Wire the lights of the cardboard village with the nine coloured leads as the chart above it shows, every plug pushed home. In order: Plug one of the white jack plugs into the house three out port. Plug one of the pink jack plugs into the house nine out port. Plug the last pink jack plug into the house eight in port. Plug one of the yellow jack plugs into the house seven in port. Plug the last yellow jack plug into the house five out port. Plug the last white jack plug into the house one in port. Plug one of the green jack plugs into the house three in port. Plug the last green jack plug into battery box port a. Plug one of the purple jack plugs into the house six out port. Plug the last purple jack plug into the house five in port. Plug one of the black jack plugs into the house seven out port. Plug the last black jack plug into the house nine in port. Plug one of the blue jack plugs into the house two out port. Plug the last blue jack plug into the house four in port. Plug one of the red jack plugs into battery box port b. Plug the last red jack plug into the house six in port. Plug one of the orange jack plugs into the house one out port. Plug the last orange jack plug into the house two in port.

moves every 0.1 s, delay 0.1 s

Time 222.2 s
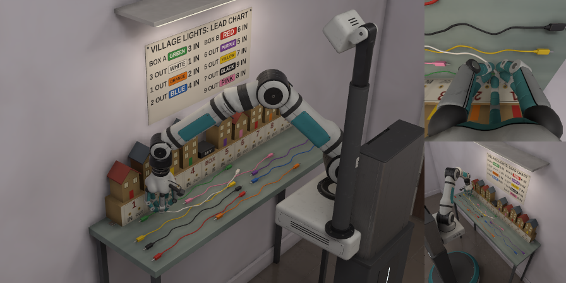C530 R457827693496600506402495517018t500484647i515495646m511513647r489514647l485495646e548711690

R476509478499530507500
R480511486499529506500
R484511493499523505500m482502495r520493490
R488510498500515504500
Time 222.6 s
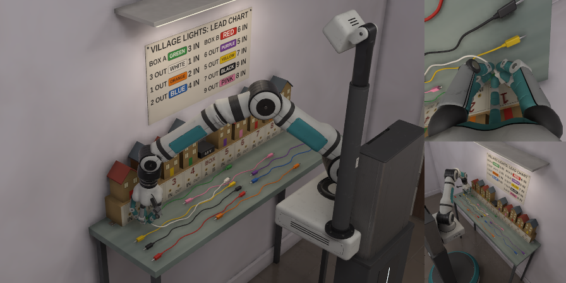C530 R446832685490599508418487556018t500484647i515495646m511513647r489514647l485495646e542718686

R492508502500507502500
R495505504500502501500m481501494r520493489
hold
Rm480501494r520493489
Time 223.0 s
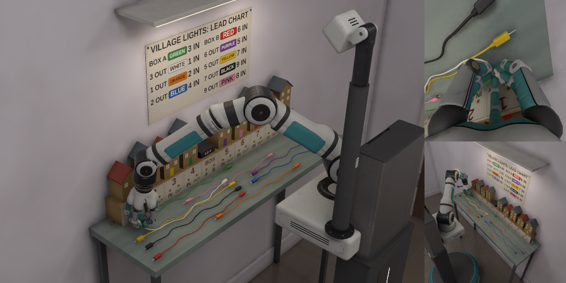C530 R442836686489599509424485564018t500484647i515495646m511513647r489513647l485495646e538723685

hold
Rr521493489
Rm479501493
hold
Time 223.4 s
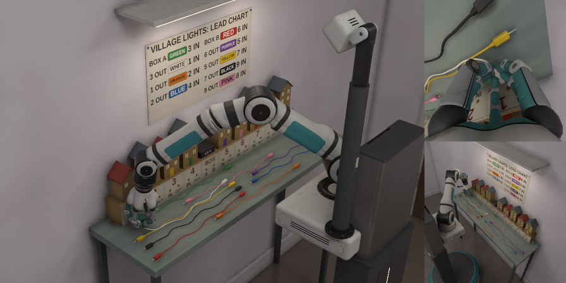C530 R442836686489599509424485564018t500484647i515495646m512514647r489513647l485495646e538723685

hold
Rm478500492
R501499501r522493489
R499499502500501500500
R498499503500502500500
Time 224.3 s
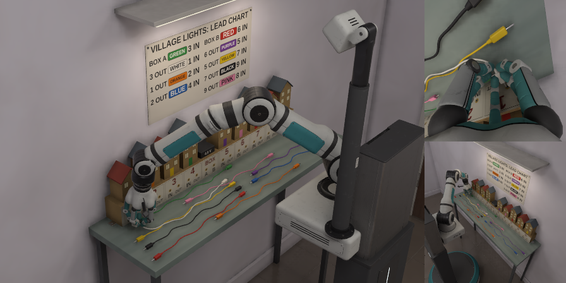C530 R441836687489599510425485565018t500484647i515495646m511514647r489513647l485495646e537724686

R500499502
R500499501m476499490
Rr524493488
hold
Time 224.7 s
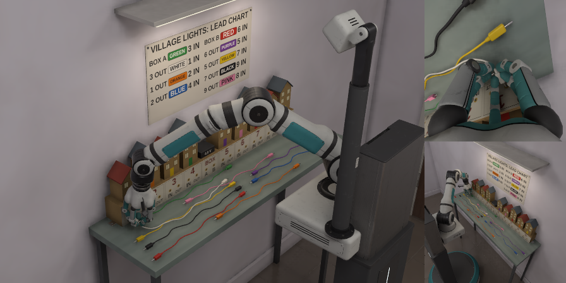C530 R440836688489599510425485565018t500484647i515495646m511514647r489513647l485495646e537724686

Rr524493487
Rm475499490
hold
R500497501
R500496501500500501500m475499489r525493487
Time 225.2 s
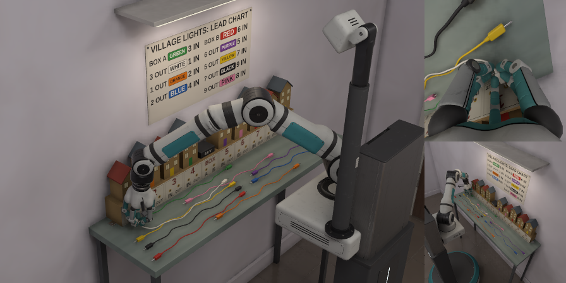C530 R440836687489599510425485565017t500484647i515495646m511514647r489513647l485495646e537724686

R500495501m474499489
R500494501501500501500r525493487
R500493502
R501493502501500502500r526494487
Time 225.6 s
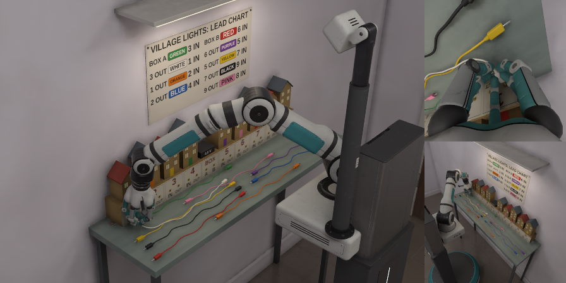C530 R440835688488599510425485565017t500484647i515495646m511513647r489512647l485495646e537724686

R500495502502500503500
R499496502503500504500m474500489
R498498503504500505500m473500489r526495486
R497497504504500505500
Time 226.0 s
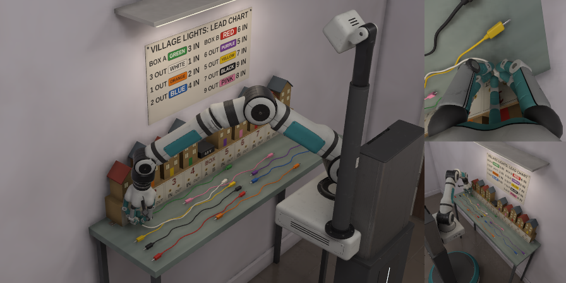C530 R440834688486598512426481564017t500483647i515495646m511513647r489512647l485495646e538723686

R496497505r527496486
Rt500502499r527497487
Rm473502490r528498487
Rt500503498r528498487
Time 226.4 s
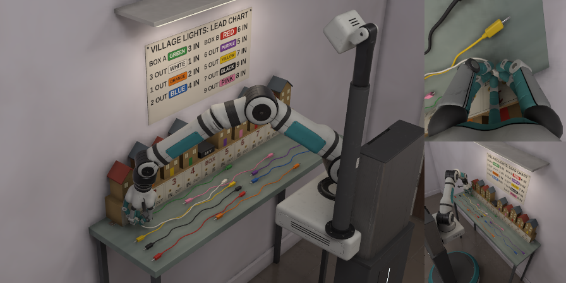C530 R439834688483597515426477564016t500482647i515495646m510511646r489510646l485495646e539722685

Rt500503498m473503489r528499487
Rt500504498
R499497502t500501499i503499500m474506490r527502488l497499500
R503497499t500497499i506498500m476509490r525506488l494498500
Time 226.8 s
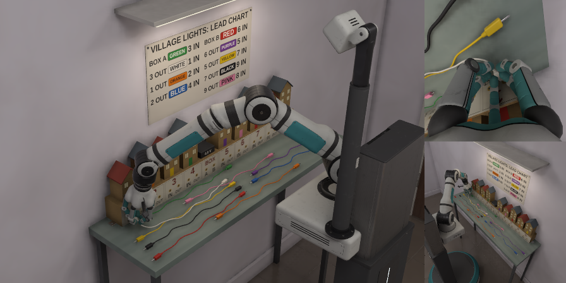C530 R439834688483597515426477564016t500482647i515495646m511511646r489511646l485495646e539722685

R506498496t500492499i509497500m478513491r522510489l491497500
R507498495t500486499i510497500m481516491r519513489l489497500
R507498495t500482500i511496500m484517492r516514490l489496500
R506497496t500487501i509497501m486515493r514512492l491497501
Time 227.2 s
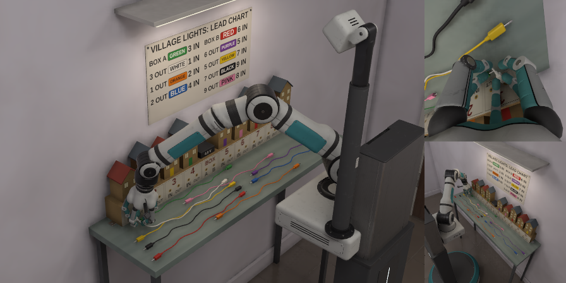C530 R441834687482597515427477564032t500476645i523493646m511522645r489521645l477492646e540721684

R505495496t500495502m487511495r515510493
R504489495t500501501i503499500m488507495r515506494l497499500
R502483494m489502497r514503496l499500500
R499479492t500502500m489498498r513500497
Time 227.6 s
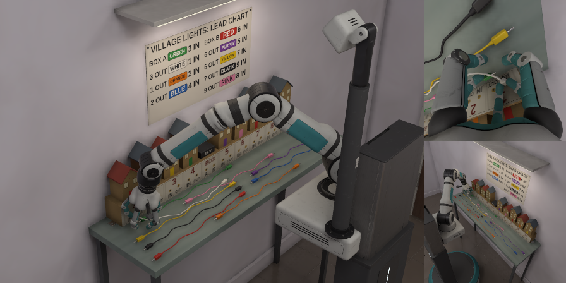C530 R443833685482597515427476564058t500465646i531490647m512537644r489534643l469490647e542719683

R498480491m490494498r511499498
R499487494m491491498r510499498
R500495498m492490498r509498499
Rm492489498r508498499
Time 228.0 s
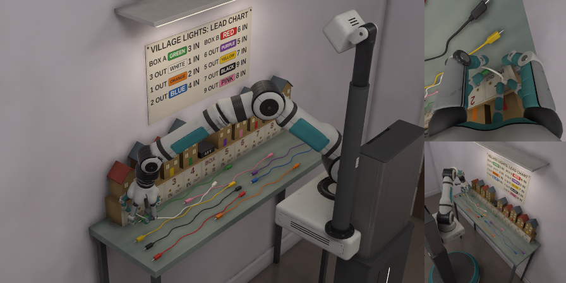C530 R442825682482597515427476564057t500467646i532490646m512539645r490533644l468490647e544717682

Rm493488498r506498499
Rm493489497r505498499
Rm494490497r504499499
Rm495492497r503499500
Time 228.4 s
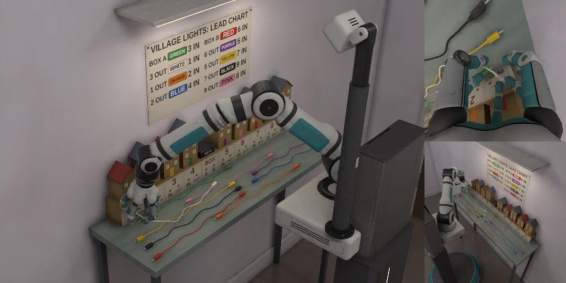C530 R442826682482597515427476564050t500467646i532490646m512531646r489530645l468490647e543717682

Rm497495498r502498500
Rm499498500r500497500
Rm502500501r499497500
Rm502503501r498498500
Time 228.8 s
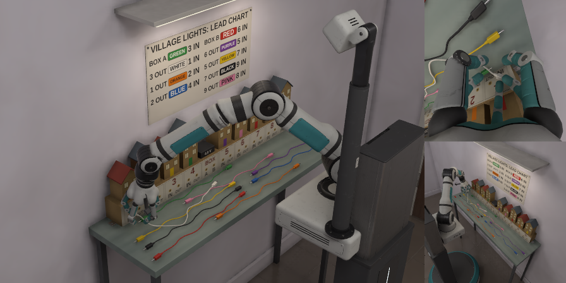C530 R442826682482597515427476564044t500467646i532490646m510523644r490530646l468490647e543717682

Rm506503502r494497500
Rm508503502r492498500
hold
Rm504501501
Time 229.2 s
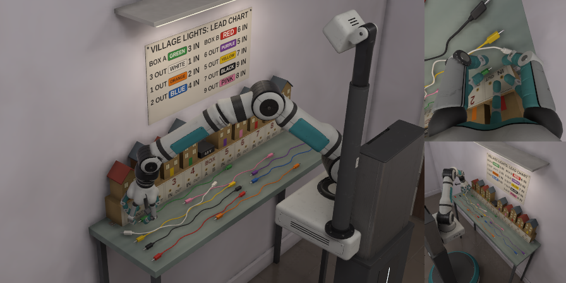C530 R442826682482597515427476564046t500467646i532490646m515526646r484526646l468490647e543717682

Rm502501500
Rr499501500
R502499497500498499500
R504500491498495496500
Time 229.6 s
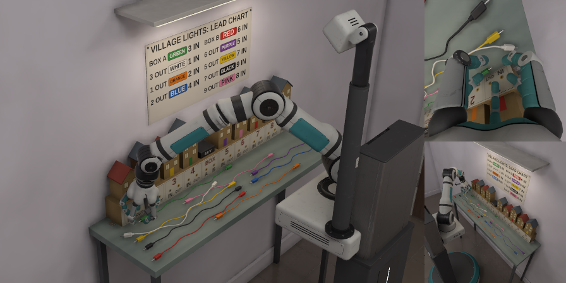C530 R442826682482597515426476563050t500467646i532490646m519527646r480527646l468490647e543717682

R504502485496490492500
R503503481494485488500
R499504483493482486500
R491504489493481485500
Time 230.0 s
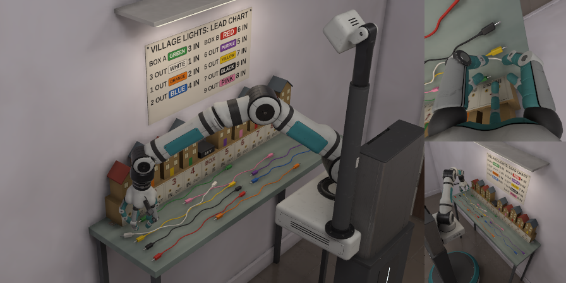C530 R443827674494600507414491550051t500467646i532490646m519527646r480527646l468490647e540720681

R486504495494483487500
R486503499495487490500
R490501501496491493500
R494500501498495496500
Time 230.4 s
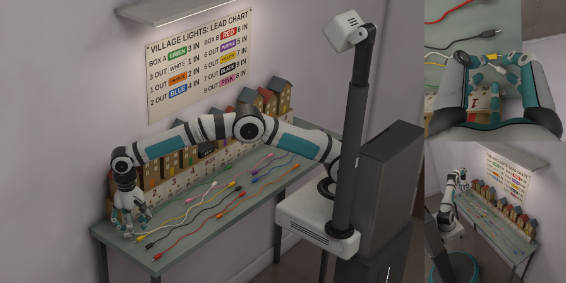C530 R437829672511599499405511529051t500467646i532490646m519527646r480527646l468490647e530737682

R498500501499497498500
R500499500
hold
hold
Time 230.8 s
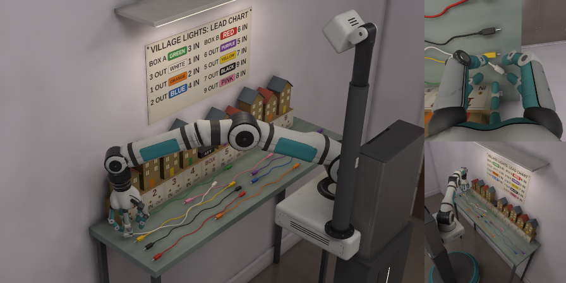C530 R436829672514599498404514525051t500467646i532490646m519527646r480527646l468490647e527744682

hold
R503507500500505500500t500503500i497501500m498497500r502498500l504501500
R504515501499510500500t500505500i496502500m497496500r502497500l505502500
R504518501499511501500i496501500r502497500l504501500
R503517501500509501500t500501500i498501500m499499500r501499500l502501499
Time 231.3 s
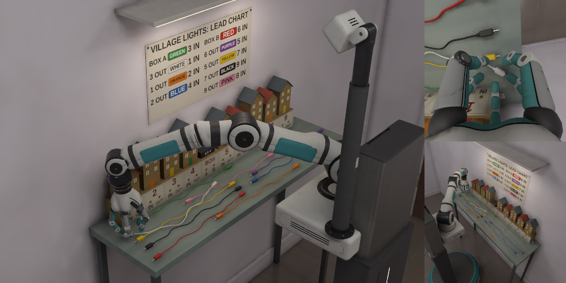C530 R437833672514599497406515532046t500469646i530490647m518525646r481526646l471490647e527744683

R502513500t500504498i493502497m496494497r504494498l507502497
R502509500500502500500t500501500i499500500m500499500r501499500l501500500
R501504500t500502499i497501499m498497499r502498499l503501499
R502502500500499500500t500505499i494502498m496494498r504495498l507502498
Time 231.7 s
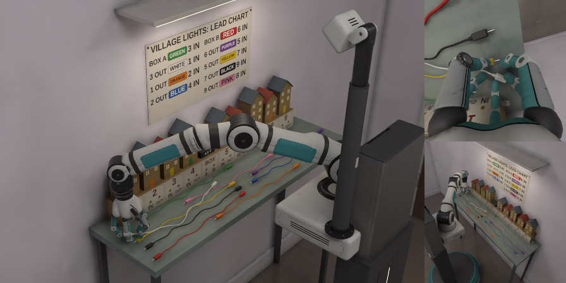C530 R437839673513599495409514540037t500473645i525492645m515521645r484522645l476492645e526746683

R503501499500494501500t500498501i501500501m501502501r499501501l498499501
R504500497500489501500
R505500496500486501500t500496502
R505500496500485501500t500496502
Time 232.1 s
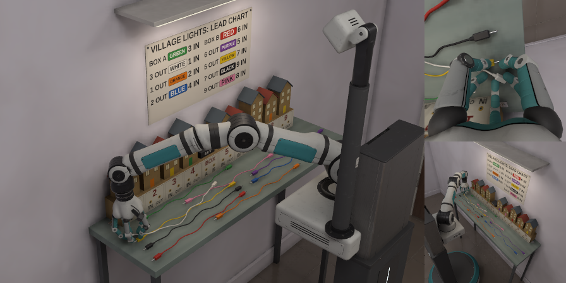C530 R437839672513599496407514533036t500474645i525492646m515521646r484522646l476492646e526745683

R505500496500485501500t500497502
R505499496500486501500t500498501
R505497496500486501500
R505498496500487501500t500503499i499500500m499499500r501499500l501501500
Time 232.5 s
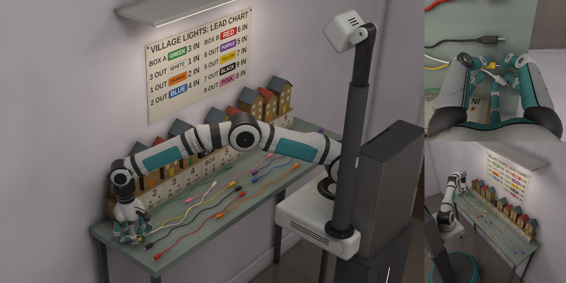C530 R439839670513599499402513512042t500470648i526492646m516523646r483523646l473491647e527743681

R503499497500492501500t500508499i495501500m497496500r503496500l505502500
R502499499t500511499i492502500m495493500r505493500l508503500
R502500500t500512500i490503500m494491500r506491500l510503500
Rt500502500i497501500m497495500r504495500l503501500
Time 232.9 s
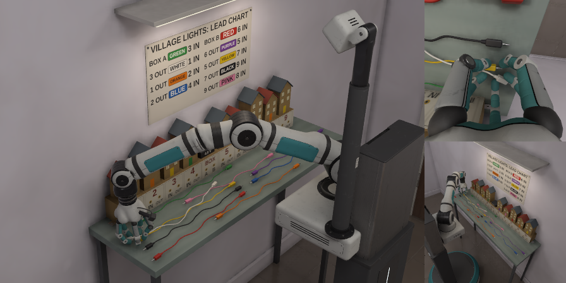C530 R440839669512599500401512500033t500476647i523492647m514520647r485520647l477493647e528742680

R500500500t500505498i494502497m496495497r505494497l508502497
R499501500t500509496i491503496m493493495r507492495l511503495
R499501500
R499500500l509501496
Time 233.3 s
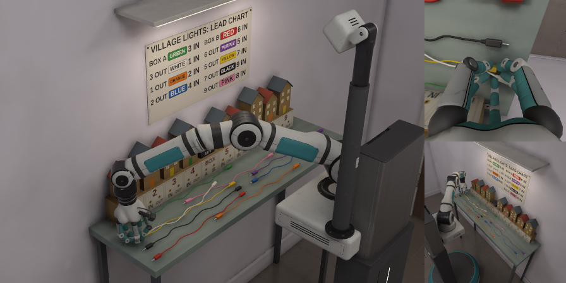C530 R439840669512599500401512500021t500481647i515495645m512513646r488514646l482496646e528742680

R498500500i497501499
Ri497501498m493495496r505497497l506500497
R500499500t500506497i496502498m493494496r506496497l508501497
R500497500t500507496i495502497m492493495r506495496l509501496
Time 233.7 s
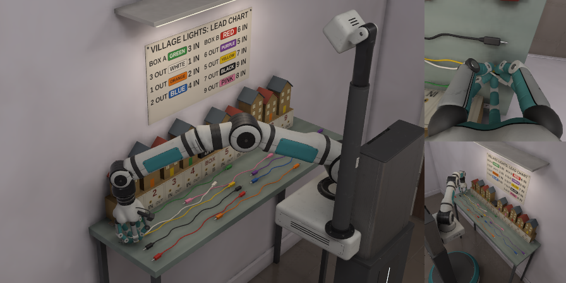C530 R438839669512599500401512500016t500484646i511496644m512512646r489511645l486497645e527744680

R501492501t500508496i494502496m491492494r507494495l510501495
R502486501i494502496
R502482500t500505498i496502498m494497497r505495497l508499496
R502482500i497502498
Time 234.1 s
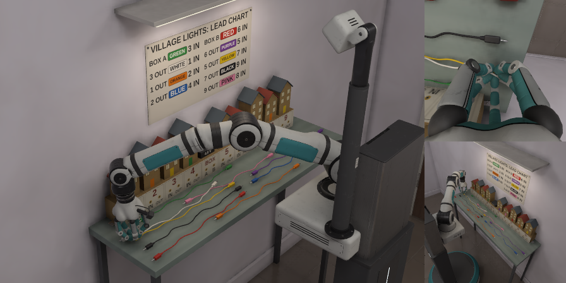C530 R438837669512599500401512500011t500486645i509496643m509509644r491511644l486499645e528742680

R501487500r505496497
R501495500i498502499m495497498
Rt500504498m496498498r504497498l507498497
Ri499501499l506498497
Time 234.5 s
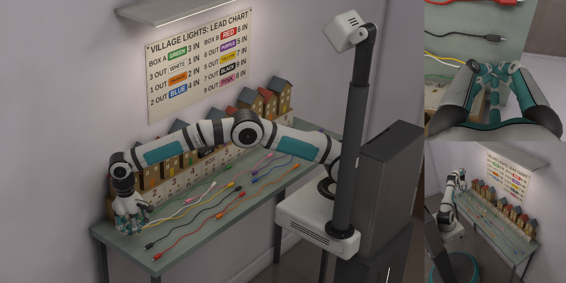C530 R438832669512599500401512500011t500486645i509496643m509509644r491511645l486499645e528740680

Rt500503499i500501500m496499499r503498499l505498498
Rm497500499
hold
R503497498500504500500t500499499i504500501m499503500r500501499l501497499
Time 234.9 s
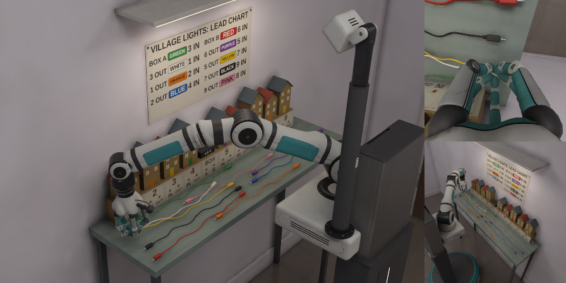C530 R438832669512599500401512500012t500485646i510496644m510509645r491511645l486499645e528740680

R504494497500510499500t500490500i513497502m505510501r495508500l491494501
R502492498500516499500t500483501i520494503m509516502r491514501l484492502
R498492501500521499500t500484501i518494503m509515502r491514502l483493502
R495495504500520499500i512496501
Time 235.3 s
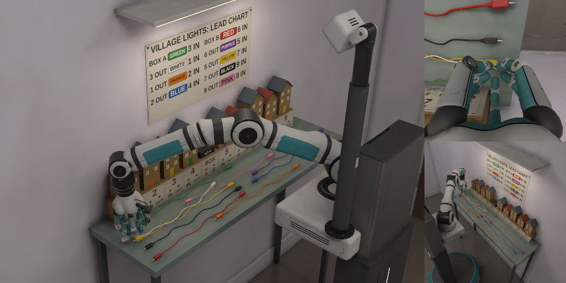C530 R439830668513599499402513513029t500476646i520493645m513517646r487518645l479494646e529740680

R492498507500516499500m503504500
R493499508500511500500
R495499506500507500500
hold
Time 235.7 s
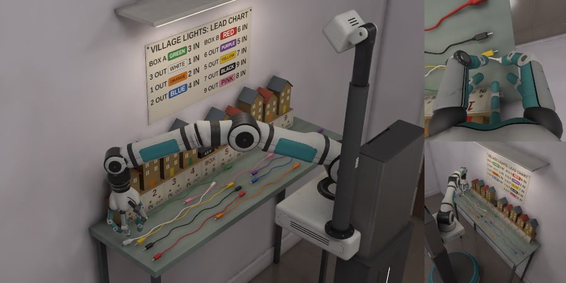C530 R435829670513599496408514537050t500467647i532490646m519527647r481527647l468490647e526745682

R501499501500501500500
R502499500
hold
hold
R504498497500495500500
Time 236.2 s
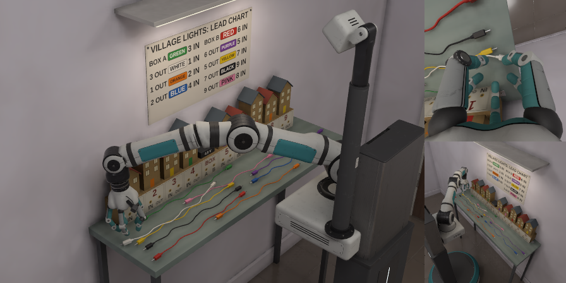C530 R434829671514599495409514540050t500467647i532489646m519527646r481527647l468490647e526746683

R507498494500488501500
R510498490500481501500
R511497488500475501500
R509498489500471501500
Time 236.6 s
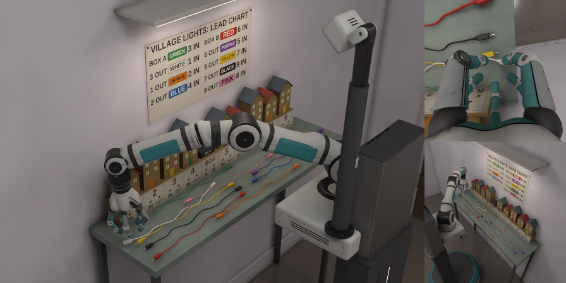C530 R436829669513599497404514525050t500467647i532489646m519527646r481527647l468490647e527743681

R506499492499471501500
R503500496500476500500
R501499498500482500500
R501499499500488501500
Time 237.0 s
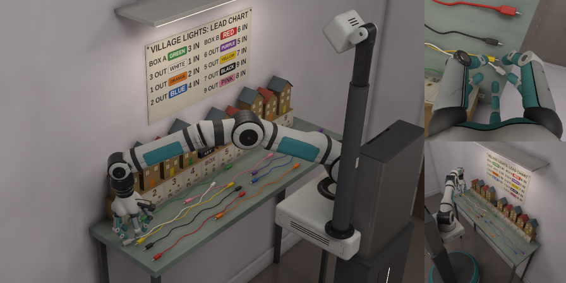C530 R438829665513599502402513484050t500467647i532489646m519527646r481527647l468489647e529740678

R501499500500492501500
R501499500500496500500
hold
hold
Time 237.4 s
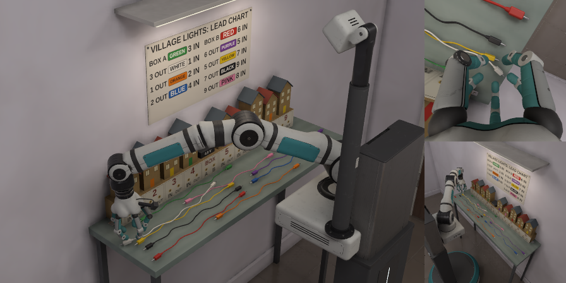C530 R438829665512599504405512471050t500467647i532489646m519527646r481527647l468489647e529741677

hold
R504505502t500503500i498501500m499498500r502497500l503501500
R505512505500499501500t500505500i496501500m497496500r503496500l505502500
R505515506
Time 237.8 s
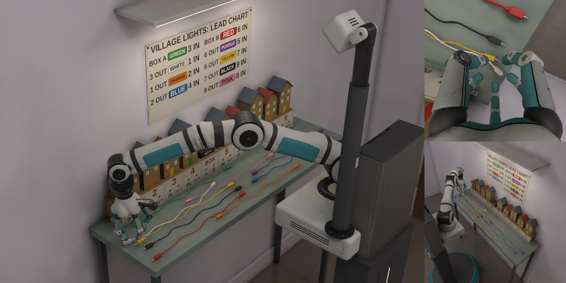C530 R438830665512599504405513471049t500467647i532490646m519526646r481527647l468490647e529741678

R504514505500499500500t500502499m499498499r502497499l503501499
R503511503t500505498i493502498m496494498r505493497l507502497
R502508501t500502500i499501500m499499500r501498500l502500500
R502504500t500504501i497501501m498497501r502497501l504501501
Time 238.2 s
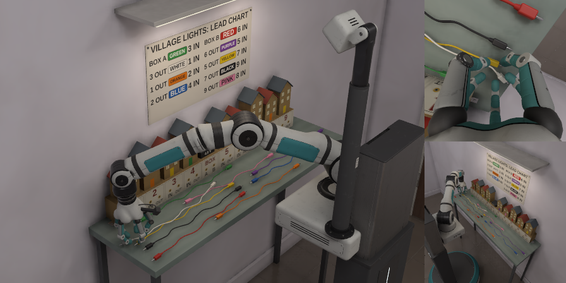C530 R440837667512599504405512470039t500472646i527491646m516522646r484522646l474492646e528741678

R502502500t500506501i496502501m497496501r503496501l505502501
R502501500t500509500i492503500m495493500r505493500l509503500
R501501500t500505500i489503500m494492500r503495500l505502500
R500501499t500505500i495501500m500501500r500500499l505502500
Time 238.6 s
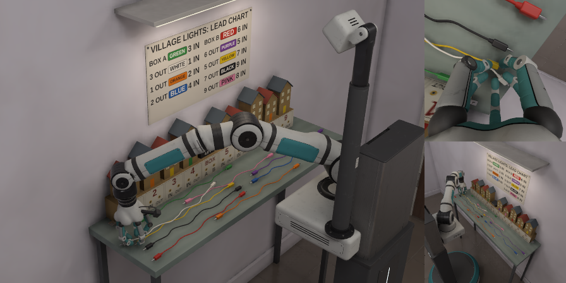C530 R440838667512599504405512470027t500479647i522493647m514518647r487517647l480493647e528742678

R499501499t500506500i495502500m500502499r500501499l504502500
R499501499t500504498i496502497m496495497r505496497l504501498
R499502499t500507496i490503495m491489495r509489495l509503495
R499502499t500510494i485505491m488484492r512485492l513504492
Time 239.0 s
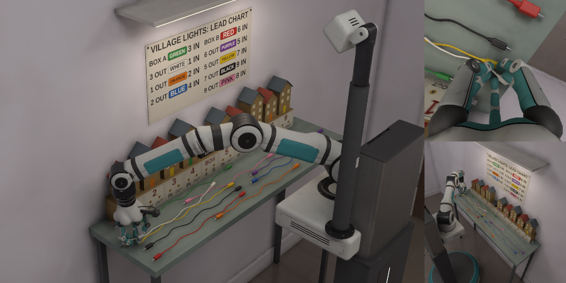C530 R439838667512599504405513470023t500483647i516495647m513517647r487516646l485495646e528743678

R499500500i486504492m488487491r512487492l512504493
R500498500m491491494r509491494l508502495
R502495500t500503498i495503497m494496496r506494496l505501497
R502490500t500501500i499502500m497499499r503498498l501500500
